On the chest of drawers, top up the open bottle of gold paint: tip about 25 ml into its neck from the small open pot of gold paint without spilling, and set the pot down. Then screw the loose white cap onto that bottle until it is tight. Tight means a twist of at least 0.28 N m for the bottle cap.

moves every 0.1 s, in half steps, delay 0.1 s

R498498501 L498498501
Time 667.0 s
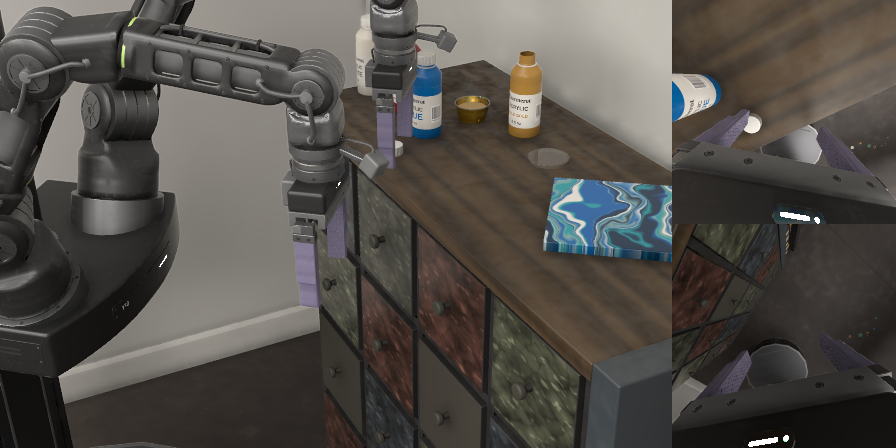C529 R492689545500600500471500404110e409613562 L521689640500600500471500404110e442613671

R498492501 L498492501
R498480501e502482499 L498480501e502482499
R498464501e502464499 L498464501e502464499
R498454501e503456501 L496454501e501456497
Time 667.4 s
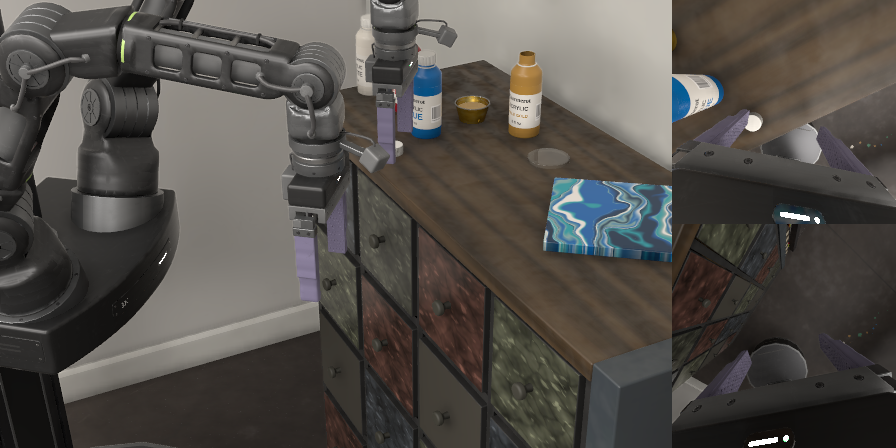C529 R492685545500600500471500404110e409612562 L521685640500600500471500404110e442612671

R498454501e503458501 L496454501e501458497
R498460501e502460499 L498460501e502460499
R498476501e502472499 L498476501e504472499
hold
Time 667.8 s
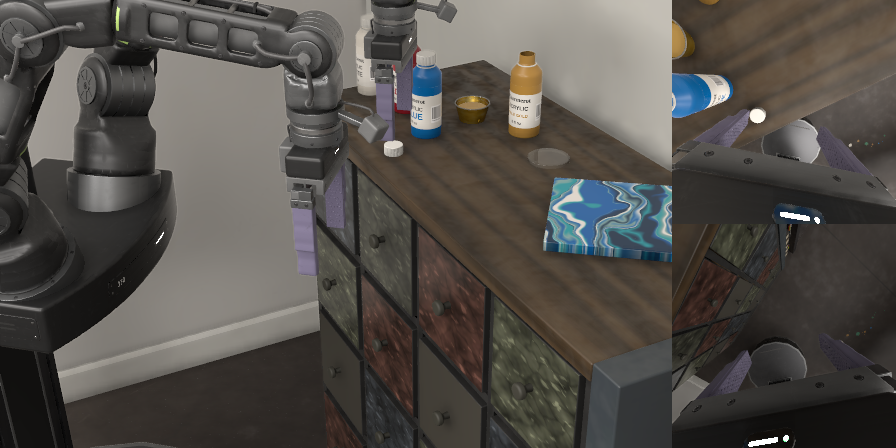C529 R492676545500600500471500404110e409602562 L521676640500600500471500404110e442602671

hold
hold
hold
hold
R502500510500498496500 L509502501499502496497
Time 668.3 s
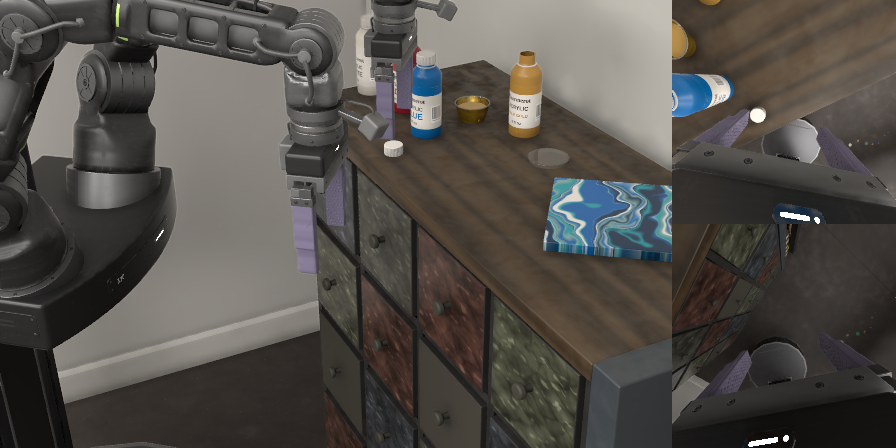C529 R492676545500600500471500404110e409601562 L521676640500600500471500404110e442601671

R509504524501496491492 L525506504499506492488
R517510547501494485500 L548514508499510485500
R529516566500492477485 L569518513499514481482
R537520582500490470500 L582516525500518477500
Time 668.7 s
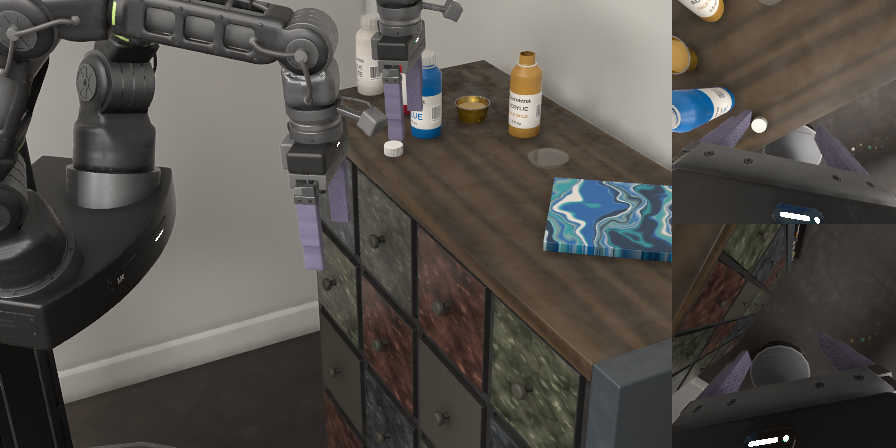C529 R494678551506600501474503404110e407600562 L527678641506600499467501406099e443602670

R541520594503488467477 L585512539500520477500
R540520598503486467500 L575498558499518479500
R542520597502486465488 L565486572500518483500
R546516596504486464500 L558478583501518487500
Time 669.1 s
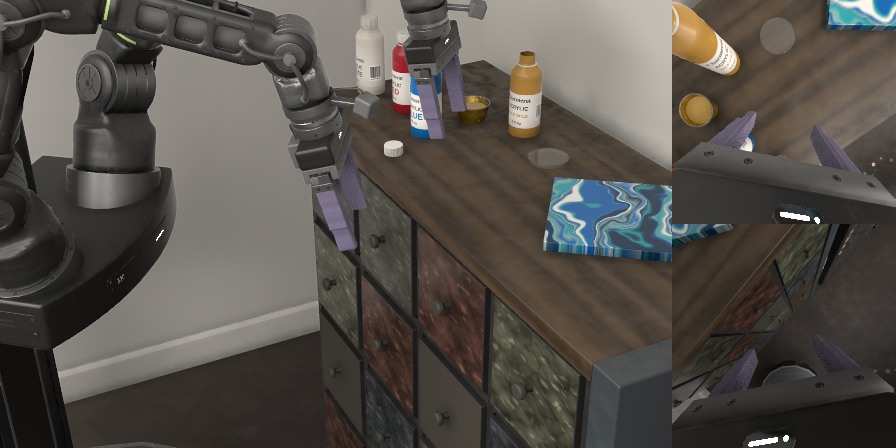C529 R503683570529596503484508402087e401597565 L544681649521598497455507411089e448605672

R551508592505484466500 L553474587502518489500
R560498587505482466500 L552474589502518489500
R568488581505482468500 L552474589501518487500
R573482577507482468500 L549474586500516489500
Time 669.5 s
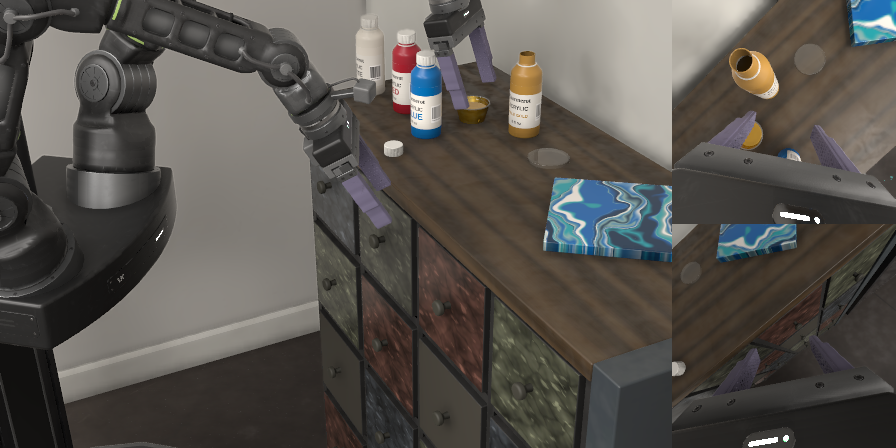C529 R515685591551585510498513401081e403597568 L557676668529596495444513418089e453608679

R576478574507480468500 L542478578501518491500
R576474574508480469500 L524490559497520492500
R576474574508480469500 L504502539493522498500
R573474576507480468500 L481516518489526504500
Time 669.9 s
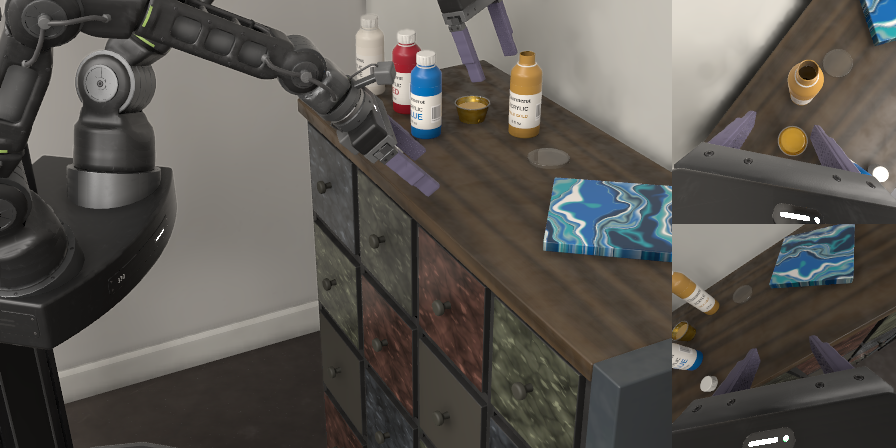C529 R532681608567571523516517403081e411600571 L566672685534594490433516427089e459614686

R569476577507480468500 L466528500486528507500
R564476581507482468500 L459528492484526508500
R558476583507482468500 L460524489486524509500
R551478588505482468500 L471516491492518507500
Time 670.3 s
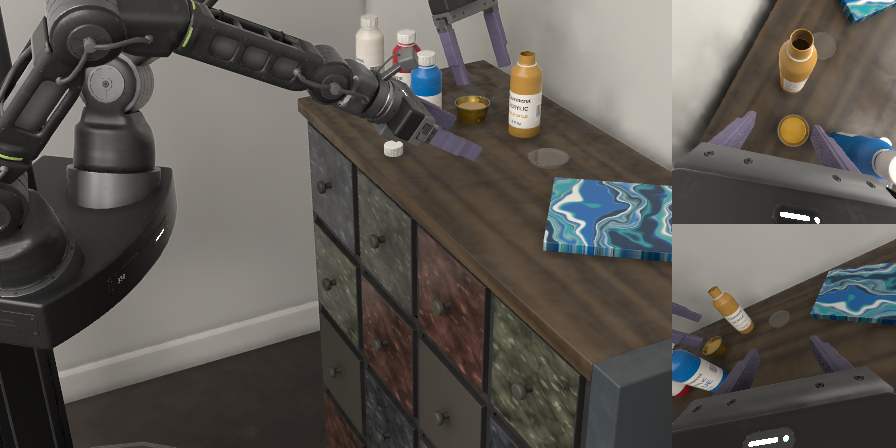C529 R547676626577553537534515407081e423608571 L561677687526593474420506441089e459616692

R550478590505482466500 L483510494495510504500
R549478593505480466500 L490504497
R548480589505480468500
R544482578506484470500
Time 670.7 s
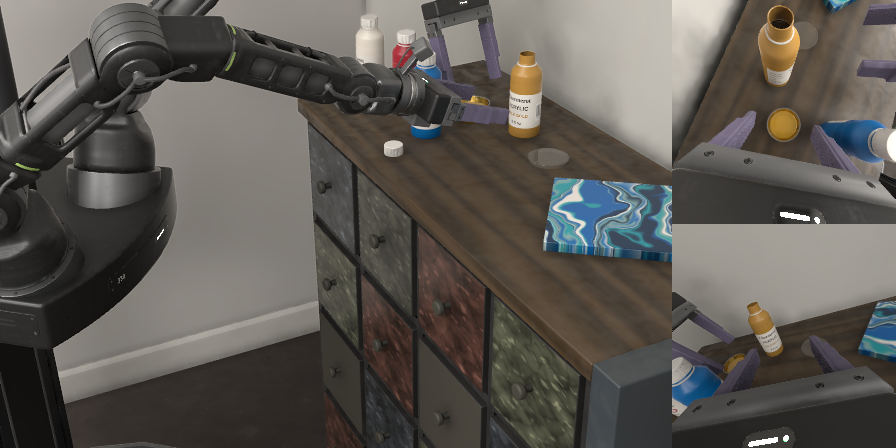C529 R559671647580532550550508414081e435619574 L557680686520593468414500448089e459617694

R537484565506486475500
R523488545504490482500
R515492522502496489500
R505494509500498494500
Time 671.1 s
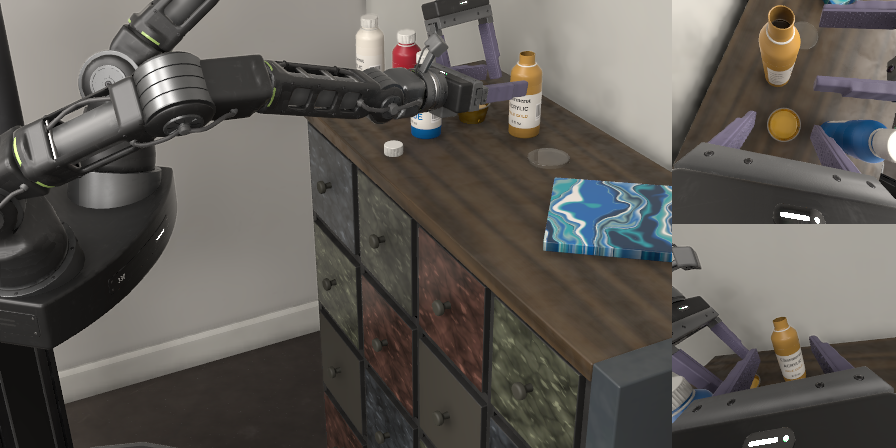C529 R567668662579516559560501420081e445635576 L557680686520593468415500448089e459617694

R500498500
hold
hold
hold
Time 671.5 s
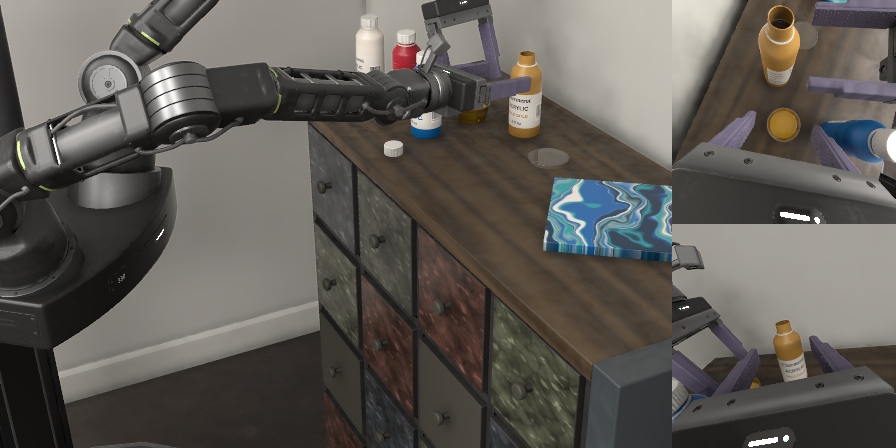C529 R568668664579514560561500420081e446638576 L557680686520593468415500448089e459617694

L495498498
R494496496 L493496498
hold
hold
L497498497
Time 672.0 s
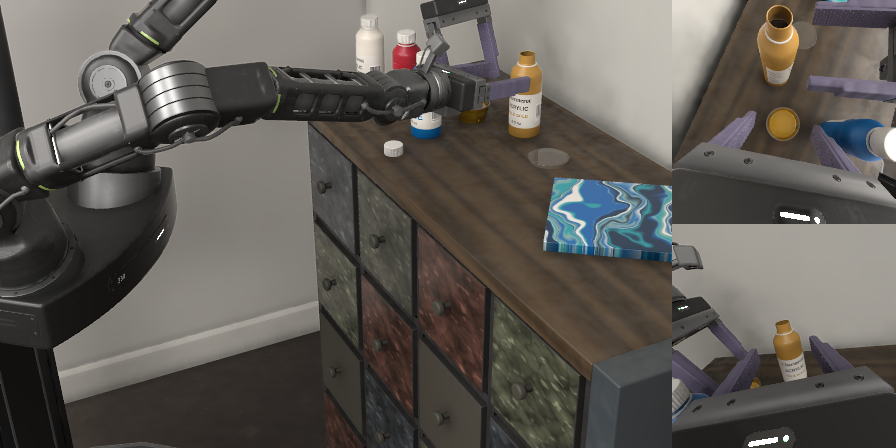C529 R568668663579514560561500420081e446637576 L556680686520593468415500448089e459617694

hold
R497498499 L497498497500500500497
R501498502 L497502499
R508500504502500499497 L497510499
R517506511 L499520496501500502500
R525510514 L498528494503500501497
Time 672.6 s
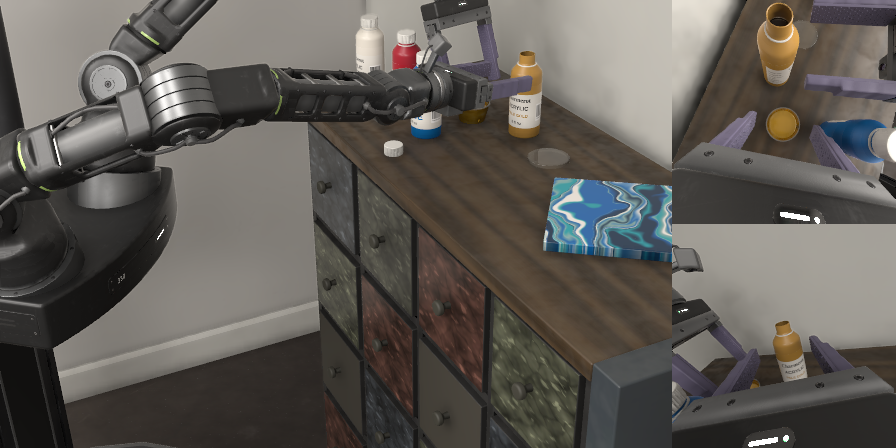C529 R569668664579514560561500420081e447639577 L556681686520593468415500448086e459617694

R528510519 L500532494
R528508519501500497497 L498530494502500499497
R524508519 L499526496
R519508512500500500497 L499518496
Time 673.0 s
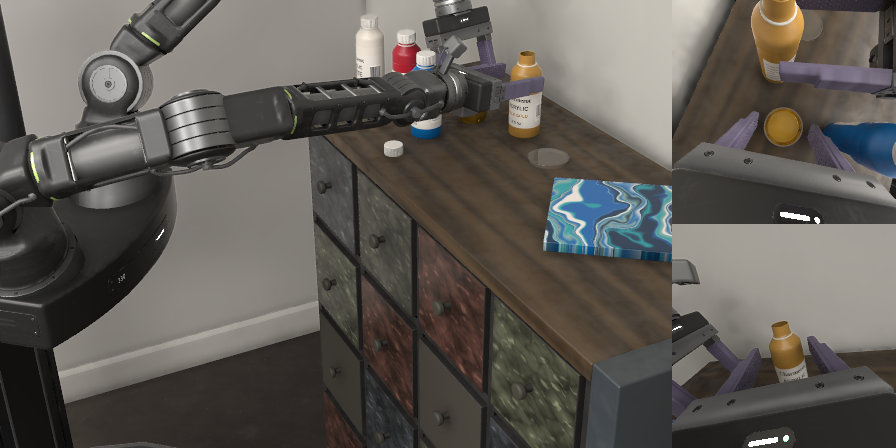C529 R576670669579513560561500421075e451651582 L557689685519593469415500448080e460618694

R512504508 L499510496
R506502504 L497506497
R501500502
L497498499500500500497
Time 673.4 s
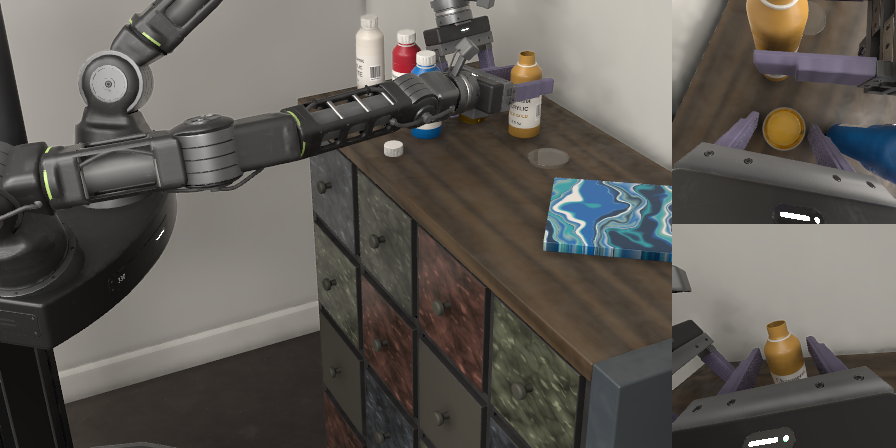C529 R580672671578514560561500421072e452662588 L557692685519593469415500448080e460618694

hold
R493496498500502500497
L497498497500500500497
hold
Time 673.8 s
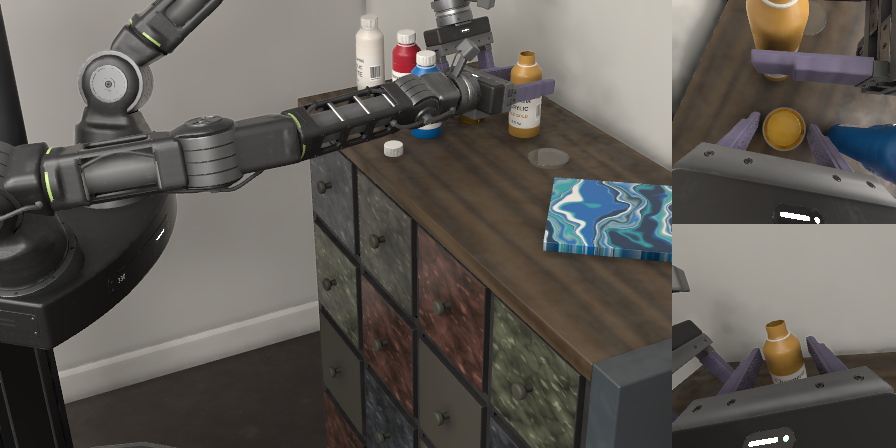C529 R580672671579514560560500420072e452661589 L557692685519593469415500448077e460619694

L497498499500500500497
hold
R496498500500500500497 L496498500500500500497
hold
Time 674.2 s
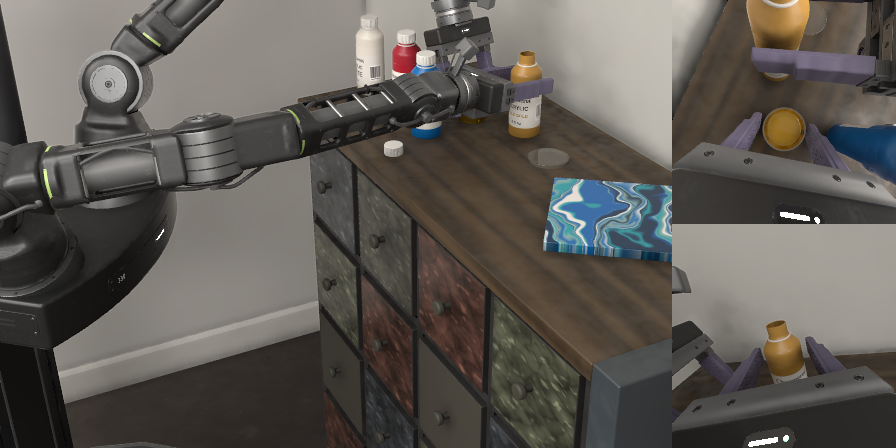C529 R580672671579514560560500420069e452661589 L557692685519593469415500448071e461619694

R495498498500500500497 L497496497500500500497
hold
R495496498501500497497 L497498499500500500497
hold
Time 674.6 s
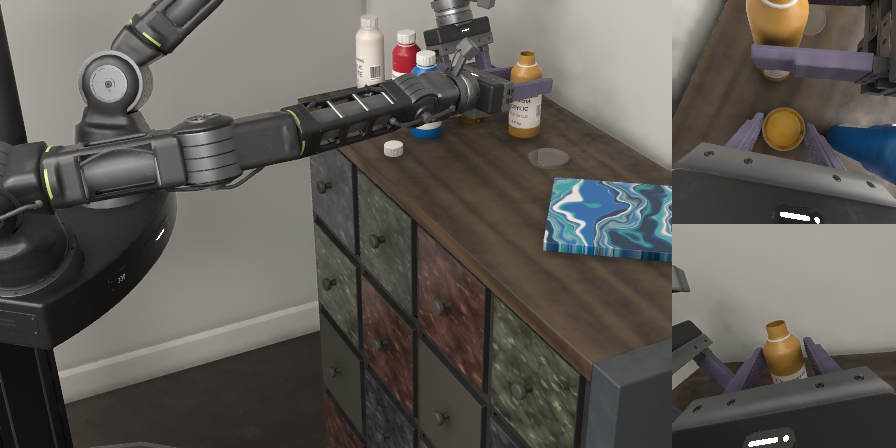C529 R580672671579514560560500420063e452661589 L557692684519593469415500448065e461619694

R493498498500500500497 L497498499500500500497
hold
R495496498500500500497 L497496497502500499497
hold
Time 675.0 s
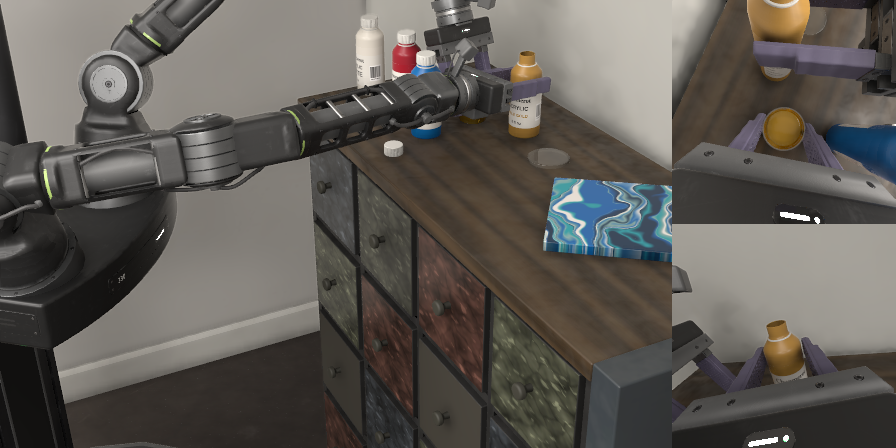C529 R580672671579513560560500420057e452661589 L557692685518593469415500448060e461619694

R496498500500500500497
hold
R495498498500500500497 L496498500499500498497
hold
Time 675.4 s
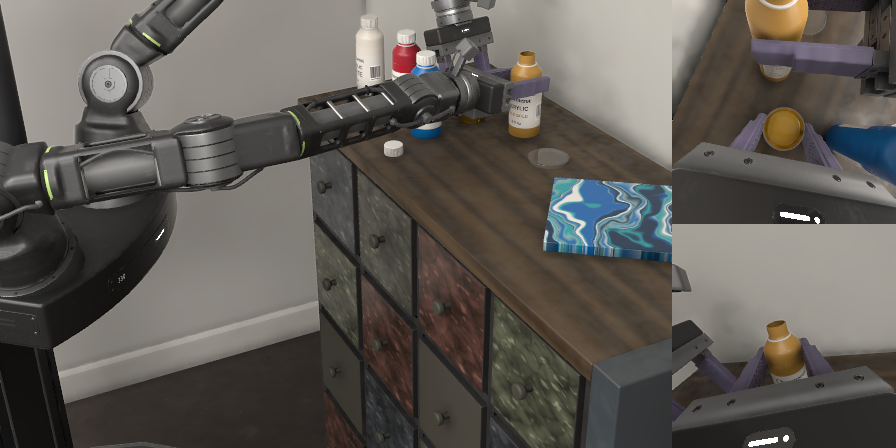C529 R580672671579514560560500420051e452661589 L557692684519593470415500448058e461619694

L497498499
hold
hold
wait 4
R493496498
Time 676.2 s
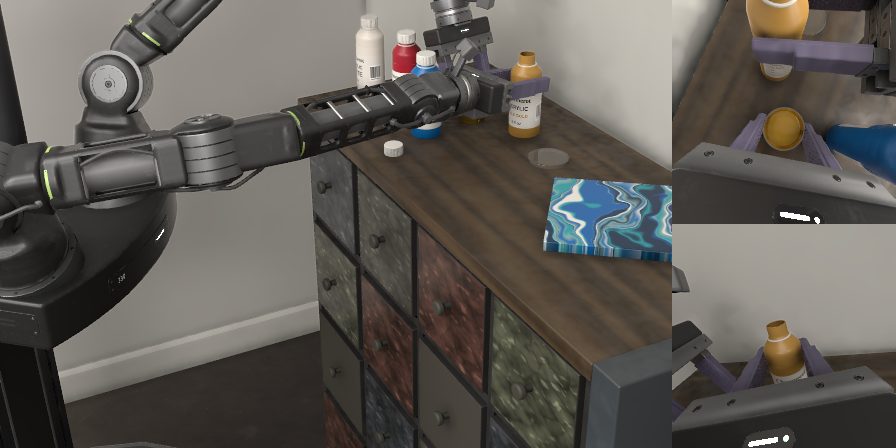C529 R580672671579514560560500420050e452661589 L557692685519593469415500448057e460618694

hold
L497498499500500500500
hold
hold
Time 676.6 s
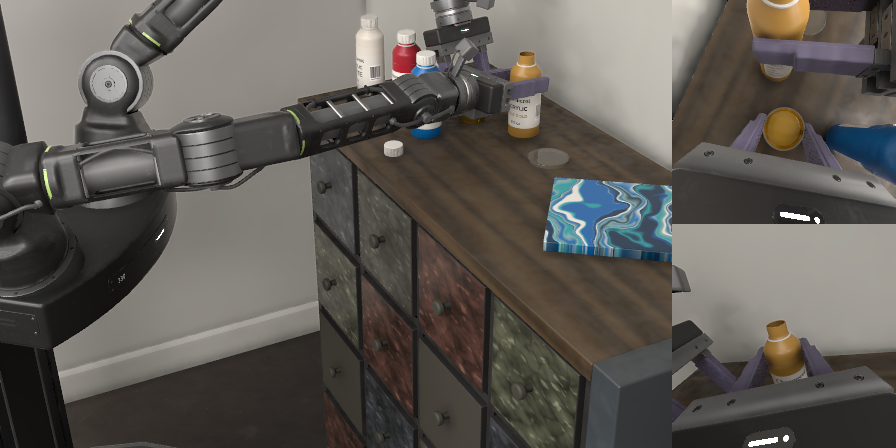C529 R580672671579514560560500420050e452661589 L557692685519593469415500448057e460618694

R493492498
R493486498
R492480495
R485478488500498500500
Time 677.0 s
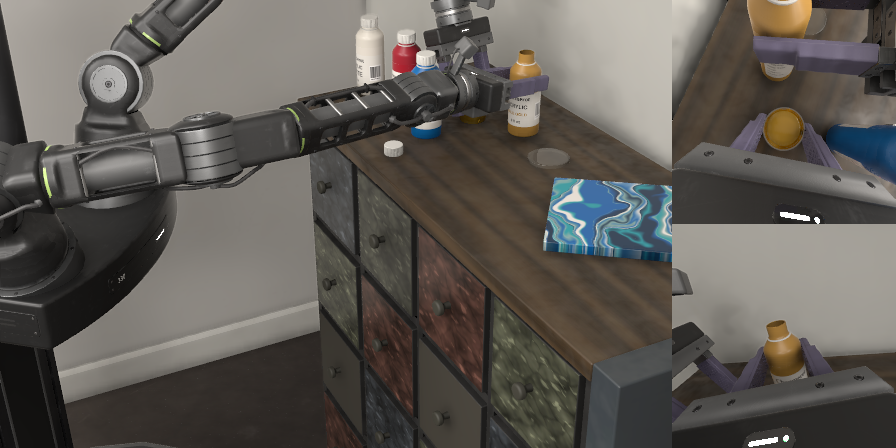C529 R580671671579514560560500420050e452660588 L557692685519593469415500448057e460619694

R475474477500496500500 L497494499
R466474466499496498500 L497488497
R455478453499494498500 L498478494500498500500
R446484445500494500500 L502468489500496500500
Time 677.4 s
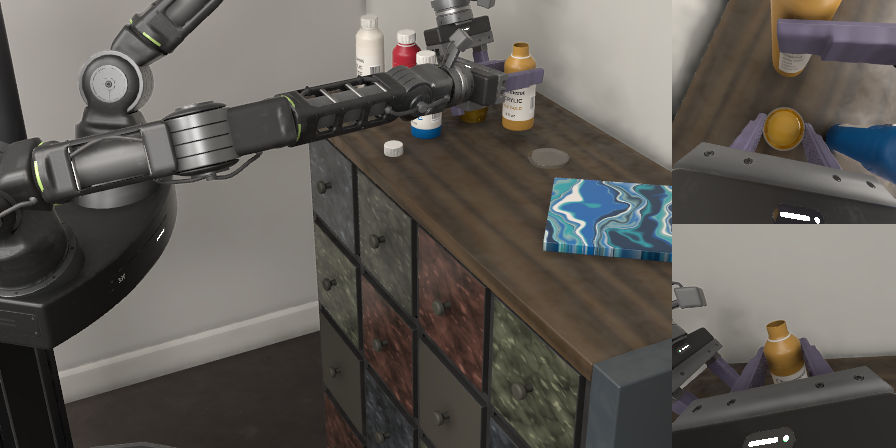C529 R576666667578513561562500421050e451651579 L557691684519593469415500448057e460618694

R435490441502494499500 L508460480500490500500
R427494442502492499500 L513454472500486500500
R422496444500494500500 L511450462500484500500
R419496449500496500500 L508452452500484500500
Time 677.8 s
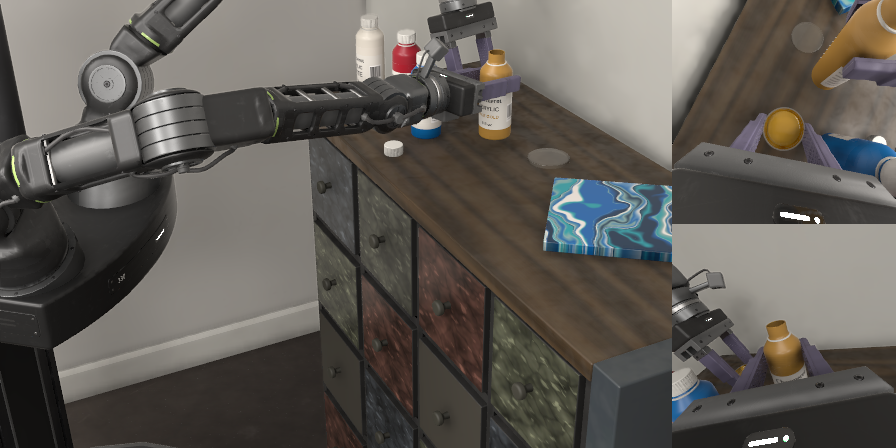C529 R563665654575513565565500424050e444640560 L559683681521593470418500442057e461618691

R417500454500496500500 L496460444499488498500
R416502456 L485470437499492498500
R414500457 L471480432500498500500
R414502457 L459488430500504500500
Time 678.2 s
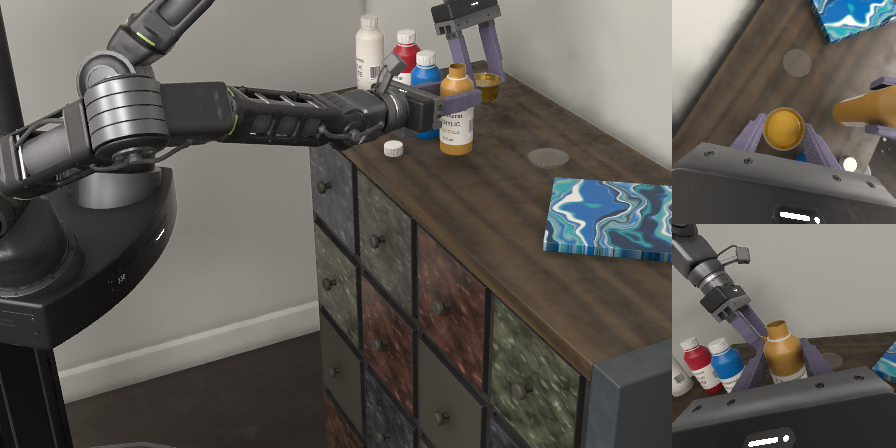C529 R546666643574514566566501425050e433629547 L560675669524593472424500435057e458614686

R415502459 L448494429500508500500
R415502459 L444498429500510500500e461466487
R415502459 L442498430500510500500e463470486
R417504460 L441498428500510500500
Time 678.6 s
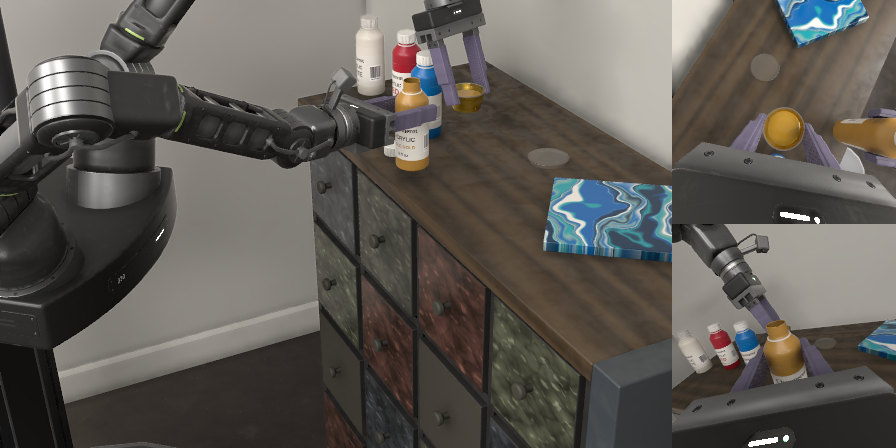C529 R527667633574514566566500425050e419620539 L550674653522593471421500439057e450606684

R423512464 L441500428500510500500
R430522466 L442500430500510500500
R440536471501496497500 L442500430500510500500
R450550474e488524468 L444498429500510500500
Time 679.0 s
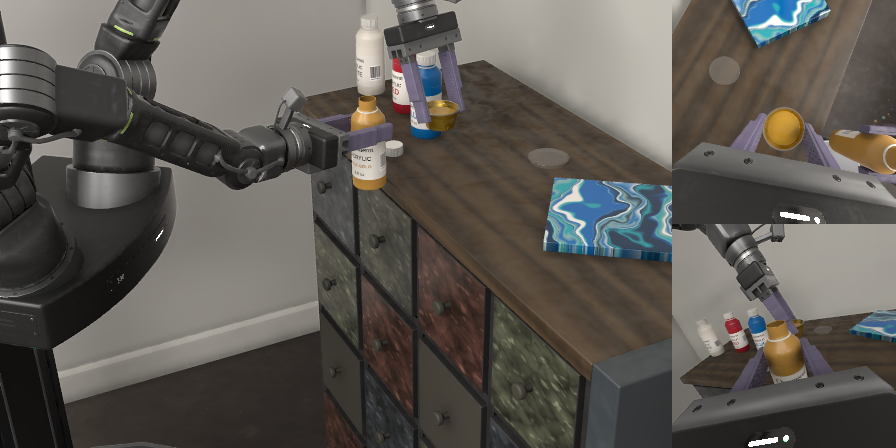C529 R510671624574514566566501425050e406614534 L537674637520593470417501445057e443601682

R459566477e505538466 L444500429500512500500
R467576480500498500500 L442500430498512501500
R470576483 L443500432499510503500
R475570486500498500500 L442498430500510500500
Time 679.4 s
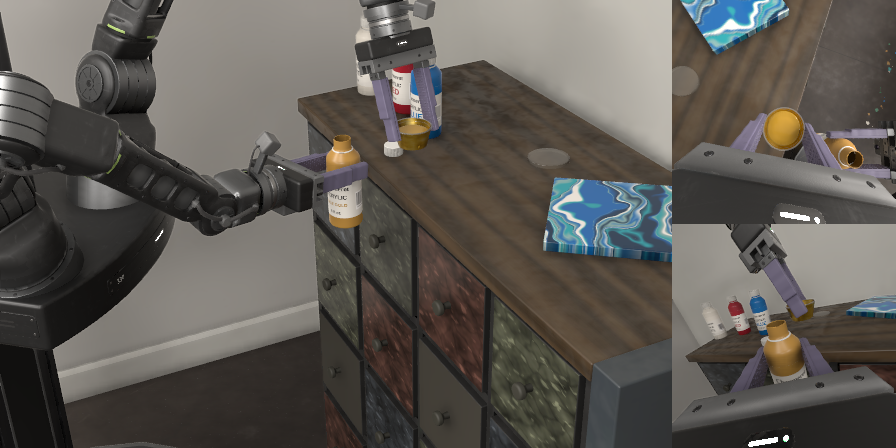C529 R502685618573513567568501426050e406622527 L525675622518593468412501452057e438599681

R481558488 L442500430500510500500
R484546491 L443500432500510500500
R489530493 L443504438500512500500
R492516496 L445508448498512501500
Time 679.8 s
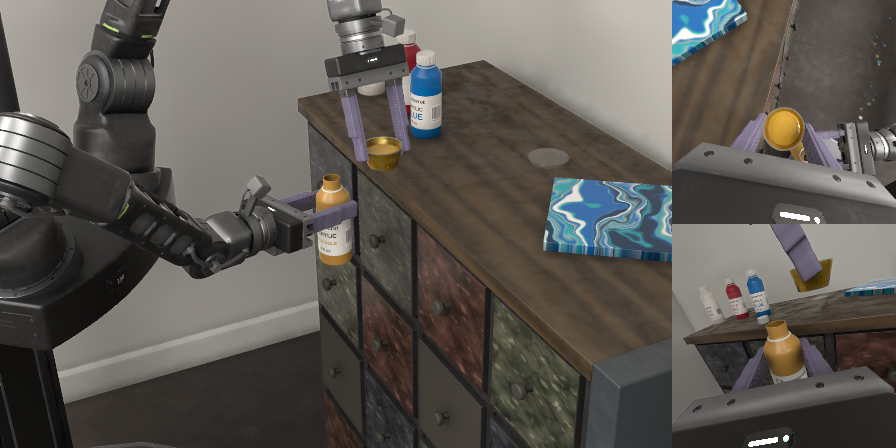C529 R497699615573513568568501427050e410631522 L513675606515593467409501459057e435598678

R496508500 L448512464498512501500
L456514478500512500500
L465516492500510500500
L473516501500508500500
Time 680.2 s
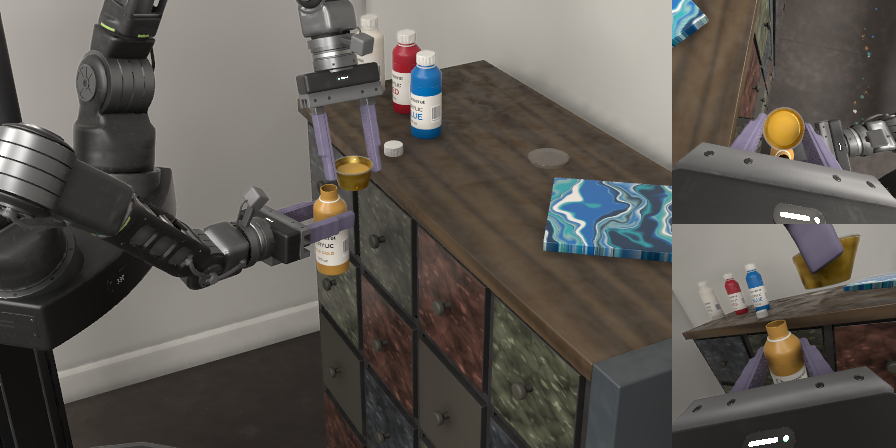C529 R496701614572513568568501427050e410633521 L502678597512593466406500467057e434597677

L480514509500506500500
L489510510500506500500
hold
L497500503
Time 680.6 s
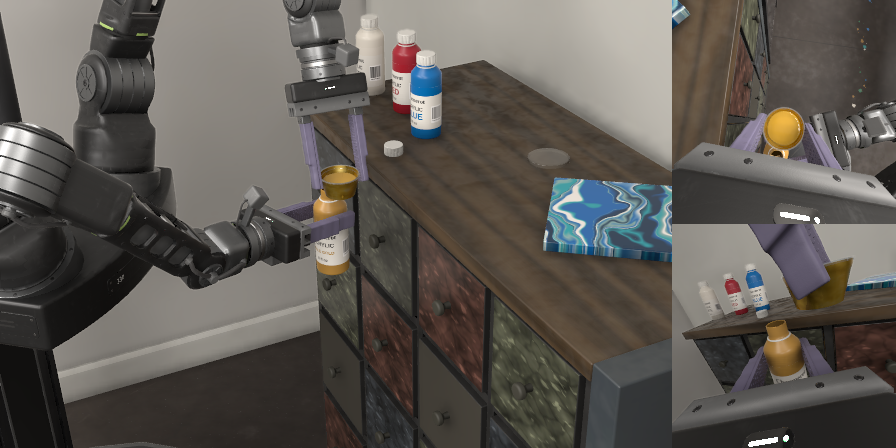C529 R497701614572513568568501427050e410633521 L498681598511593465404501472057e432596679

hold
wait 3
R501498502
R501500504 L499498503
R501500504
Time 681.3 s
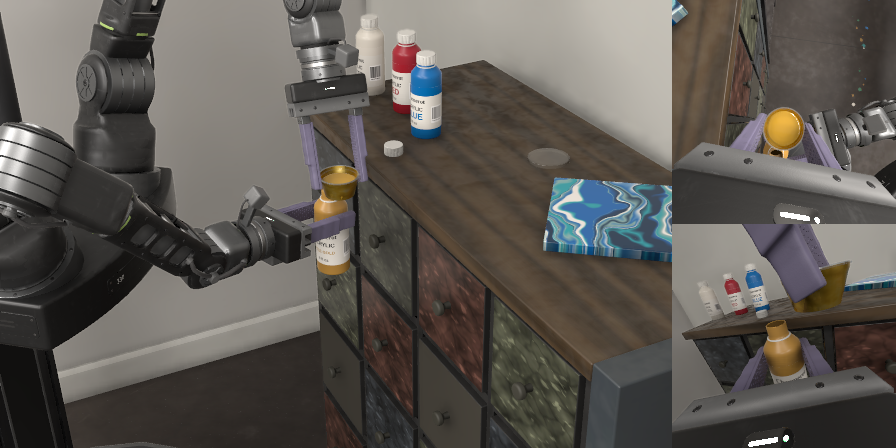C529 R497701615572513568568501427050e410633521 L498681598510593465404500472057e432596679

L499498503
hold
hold
L498500505496500500500
L495504510490498497500
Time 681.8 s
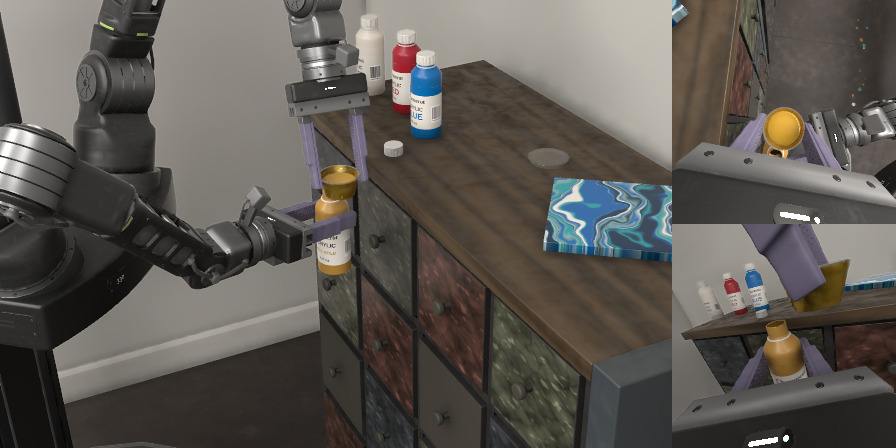C529 R497701615572513568568501427050e411633521 L498681598510593465404500472057e432596679

L494506517485498495500
L491506522478500493500
L492502524472500493500
L493498522468500493500
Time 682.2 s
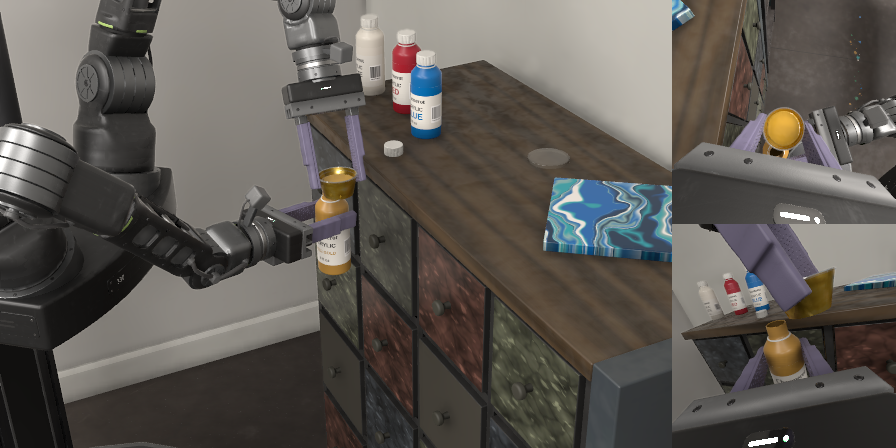C529 R497701615572513568568501427050e411633521 L497683601514588455404500472057e428596686

L495496515467500491500
L495494508466500489500
L495494504466502489500
L497494503469502490500
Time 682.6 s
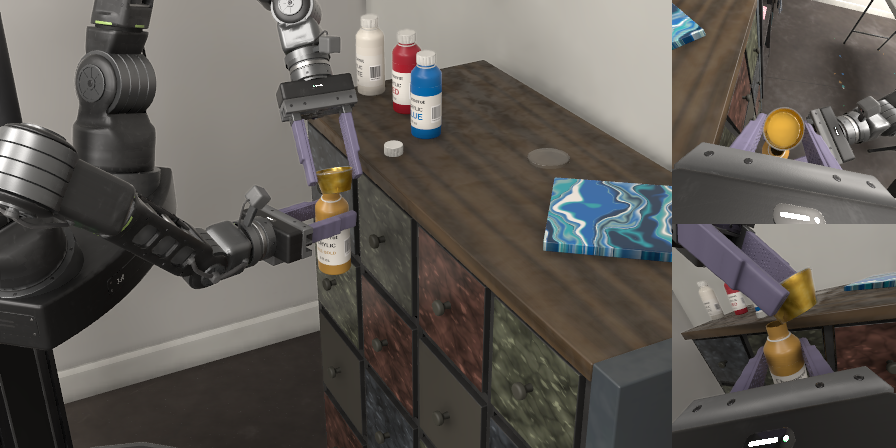C529 R497701615572513568568501427050e411633521 L496683604519573435404500472057e422595695

L498496501467500491500
L498498501467500491500
L499498503466500489500
L499496503466500489500
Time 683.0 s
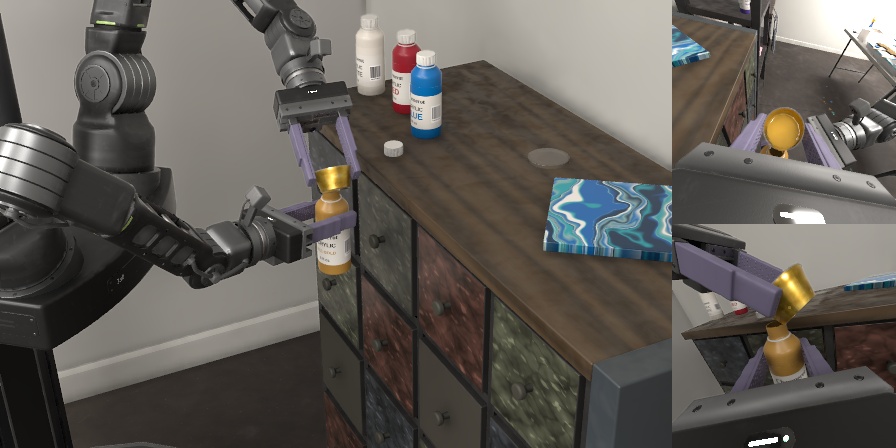C529 R497701615572513568568501427050e411633521 L496682605523554419404499472057e422596697

L500494504466500489500
L500494504469500490500
L497496503476500492500
L497496503483500494500
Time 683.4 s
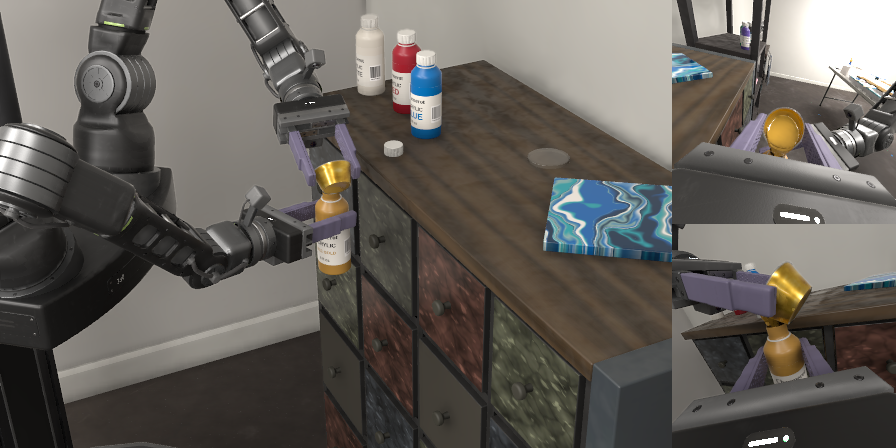C529 R497702615572513568568501427050e411633521 L496682606527530409404500472057e429598696

L499498503490500495500
L498498501495500498500
hold
hold
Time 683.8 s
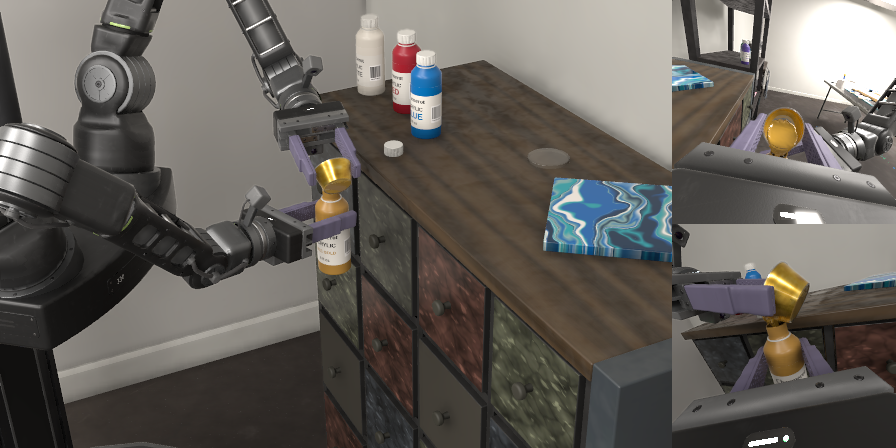C529 R497702615572513568568501427050e411633521 L496682606528521406404500472057e433599695

hold
hold
L497500499507500502500
L497500499515500505500
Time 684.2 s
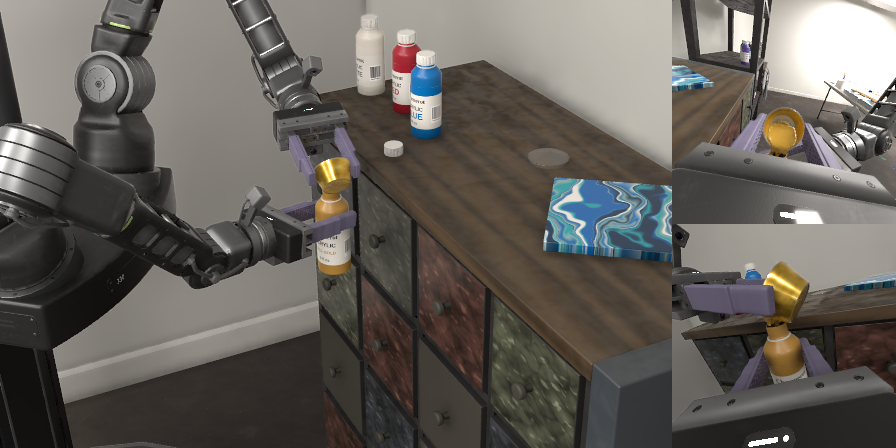C529 R497702615572513568568501427050e411633521 L496682606528521406404500472057e433599695

L497500497522500507500
L499500496526500507500
L499498496531500510500
L499498496533500509500
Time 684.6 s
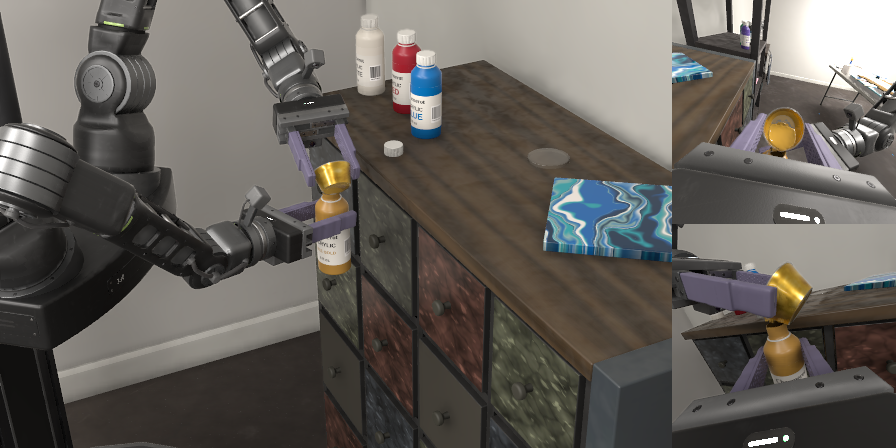C529 R497701615572513568568501427050e411633521 L496682605526536411404500472057e427597696

L499498498533500509500
L500500500534500511500
L498500501533500509500
L497502499533500509500
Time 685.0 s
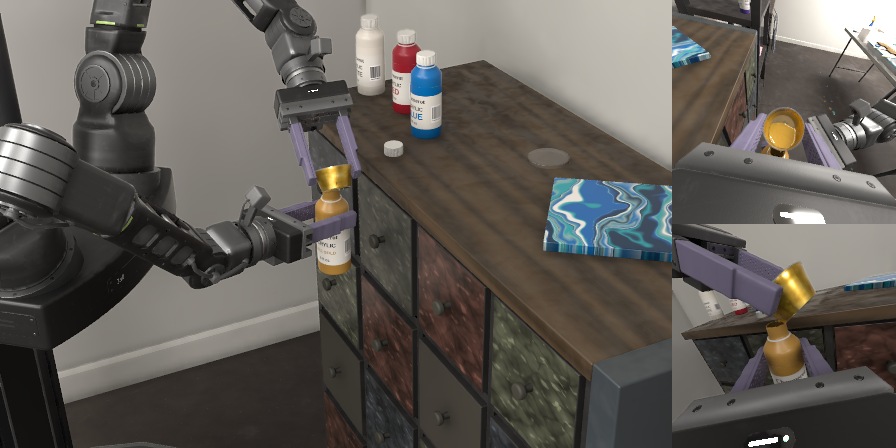C529 R497702615572513568568501427050e411633521 L496682605522559423404500472057e421596697

L497504499534500511500
L499506498534500511500
L501504491535500508500
L503500484535498508500
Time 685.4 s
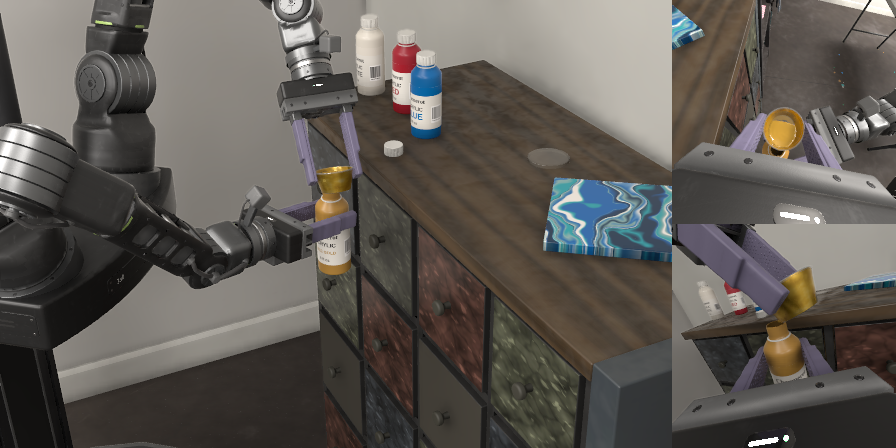C529 R497702615572513568568501427050e411633521 L496683604517578440404500473057e424595693

L506496481531498510500
L506494481526498507500
L505494483519500506500
R496498501499498498500 L500494489511500502500
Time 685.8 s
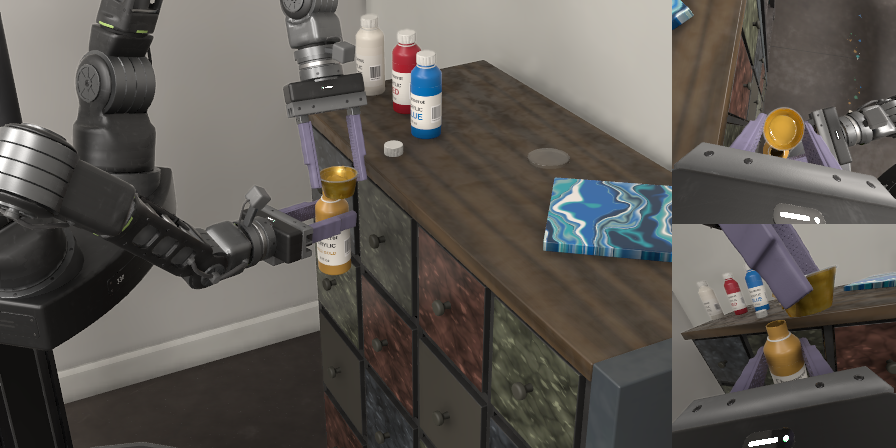C529 R497702615572513568568501427050e411633521 L498682600512591460404500472057e431596683

L499496496
R499498503500500500500 L498498501502500499500
hold
L498498501
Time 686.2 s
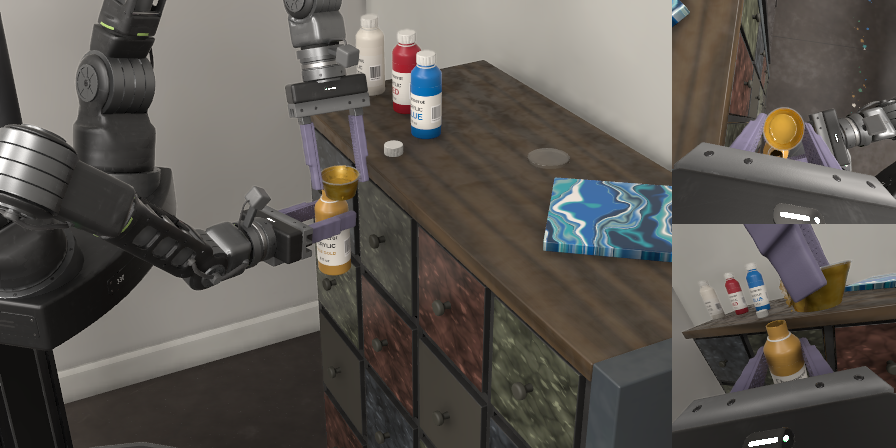C529 R497702615572513568569500427050e411633521 L498682598511593465404501472057e433597680

hold
hold
hold
hold
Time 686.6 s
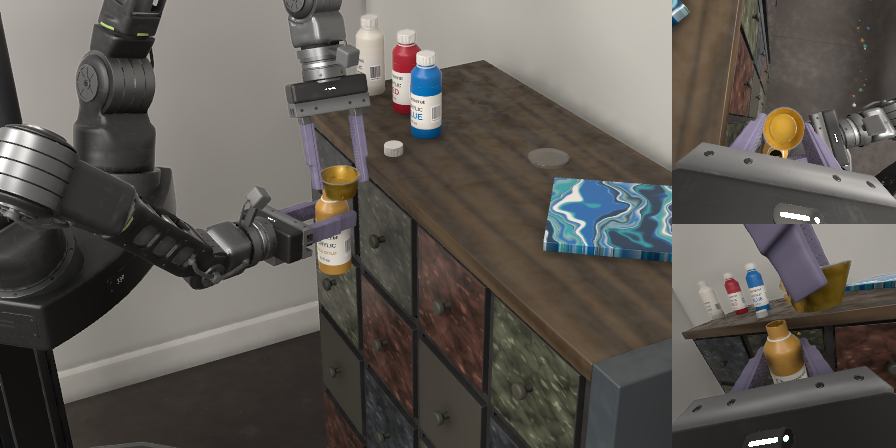C529 R497702615572513568569500427050e411633521 L498682598511593466404501472057e433597680

hold
hold
hold
L503492497500498500500
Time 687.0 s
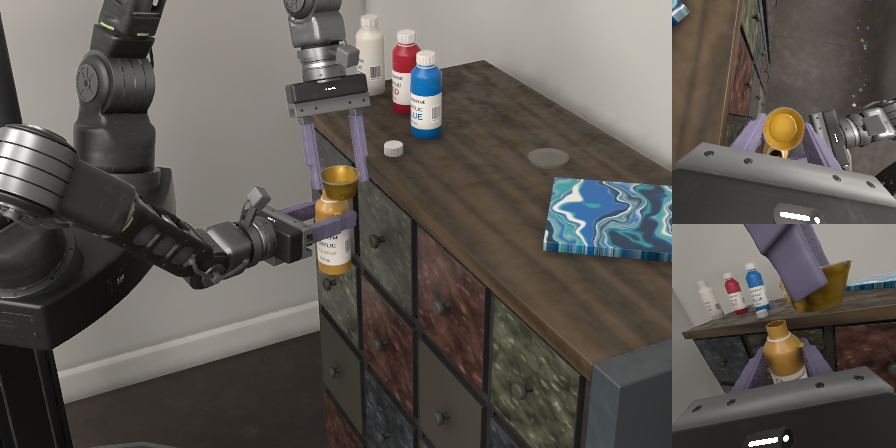C529 R497702615572513568569500427050e411633521 L498682598511593465404501472057e433597680

L509486495500494500500
L517478494500490500500
L528470496498488501500
L541468506500486500500
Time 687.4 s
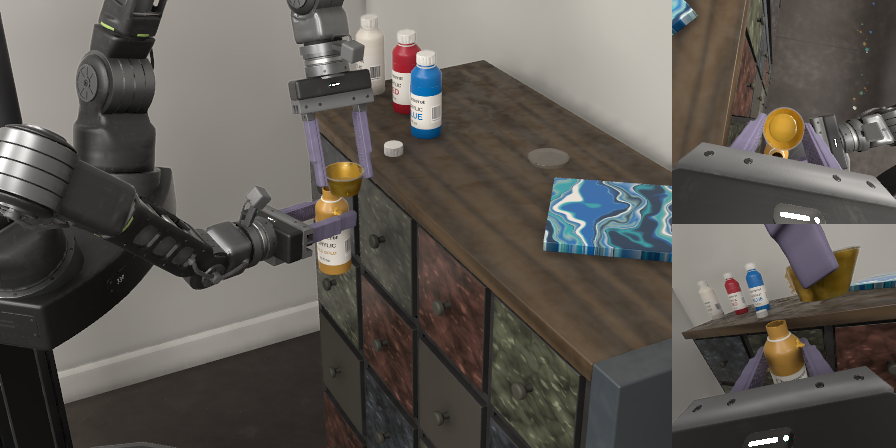C529 R497702615572513568569500427050e411633521 L501679597512593466405500468057e434597678

R498498501 L548472521500484500500
L553480540500484500500
L556492560500486500500
L556498571499490498500
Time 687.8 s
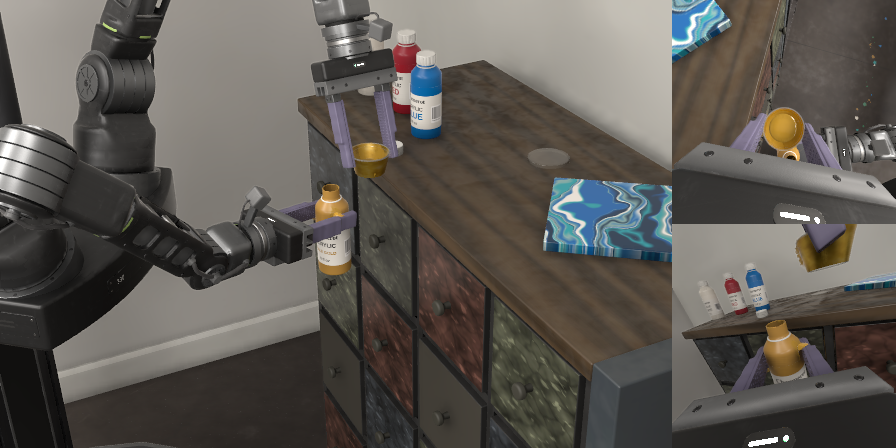C529 R497702615572513568569500427050e411633521 L511673601515593468410500457057e436598677

L556500575499490498500
L556502575500490500500
L557502575500492500500
L558502577500490500500
